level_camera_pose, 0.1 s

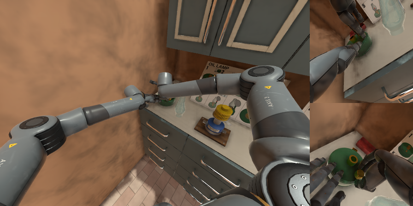R 102 460 590, 2 100 4, 58 -4 81, 33, tips 16 22 123, 26 71 124, 6 71 124, -13 40 66. L -26 507 537, 7 99 9, -62 11 -78, 29, tips 58 -103 74, 34 -144 95, 6 -153 101, -22 -144 97. Base. Head -16 41. Camera 533, 0 66 75, 100 0 0
R526615398502600504558496581033t500500500i500500500m500500500r500500500 L493627384507599509438511422029t500500500i500500500m500500500r500500500 B500500500 E500500

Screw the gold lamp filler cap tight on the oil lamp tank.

R525615398501600504554496584033t500499500 L493630384503600503438505422014i500500501m500520518r500500499
